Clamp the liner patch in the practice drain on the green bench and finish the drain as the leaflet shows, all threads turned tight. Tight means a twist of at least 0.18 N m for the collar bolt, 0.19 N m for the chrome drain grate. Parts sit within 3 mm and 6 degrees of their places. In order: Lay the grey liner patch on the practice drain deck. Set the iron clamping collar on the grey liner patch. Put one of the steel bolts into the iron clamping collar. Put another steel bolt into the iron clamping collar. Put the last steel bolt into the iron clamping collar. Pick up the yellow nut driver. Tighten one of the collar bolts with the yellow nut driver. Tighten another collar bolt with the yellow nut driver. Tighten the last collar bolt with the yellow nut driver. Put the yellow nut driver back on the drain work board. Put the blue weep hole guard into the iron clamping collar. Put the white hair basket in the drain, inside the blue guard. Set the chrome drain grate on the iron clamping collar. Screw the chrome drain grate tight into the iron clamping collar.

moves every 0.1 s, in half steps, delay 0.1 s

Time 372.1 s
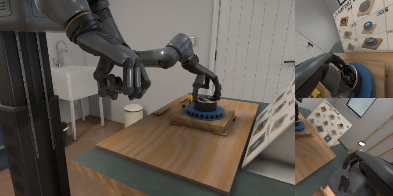C516 R485530351500600500597500475009t517529607i525564609m506544575r487540567e399434316 L552555443502600501400502493076t516499624i528407625m506407624r487459562e467515506

L504506502500618500500t503462496r500500497
L504512502502616502500t503468497i499510501m500513499e548426595
L506516503500610502500t503476498i500506501m500512499r500499498e565412576
L504518500500604500500t502482498i500504500m500510499r500499498e568412550
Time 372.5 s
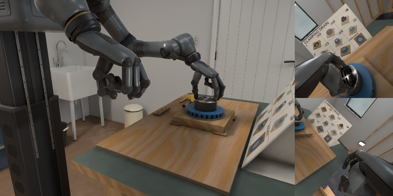C516 R485530351500600500597500475009t517529607i525564609m506544575r487540567e399434316 L552554443502600499428502569061t516490624i527414626m506409625r487459559e476500526

L502518500500598500500t502490500i500499500m500505500e567424518
L502518500500596502500t502494500i500497500m500503500r500499499e561446488
L502518498500596502500t501496500i501496500m500502500r500499499e556472459
L502516498500602502500r500499499
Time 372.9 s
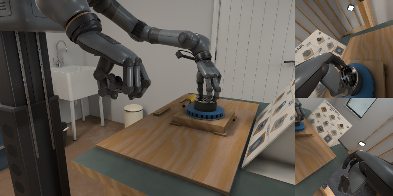C516 R485530351500600500597500475009t517529607i525564609m506544575r487540567e399434316 L553554444501600499491501600062t517490624i527413626m506410625r487458557e490487525

L500516498500610502500t501490500i500499500m500504500
L500516496500616502500t501489500m500505500
L498516496500618502500i500501500
L498516496502616502500
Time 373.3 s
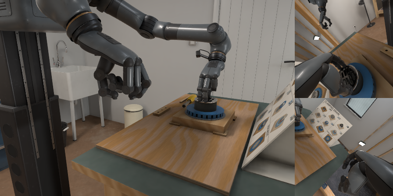C516 R486530351500600500597500475009t517529607i525564609m506544575r487540567e399434316 L554554444500600498567501574062t517490624i527413626m506409625r486457556e502484504

L498516496502618502500
L496516496502620502500
L496516496502618500500
L496514496504616500500
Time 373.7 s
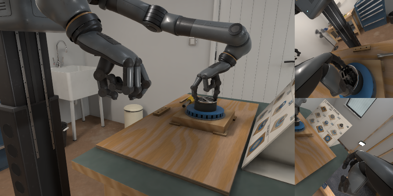C516 R485530351500600500597500475009t517529607i525564609m506544575r487540567e399434316 L554554443499600499600501497062t518490624i527413626m506410624r486457556e507477476

L496514496504608500500
L496514498502570500500
hold
L496514500500504502500
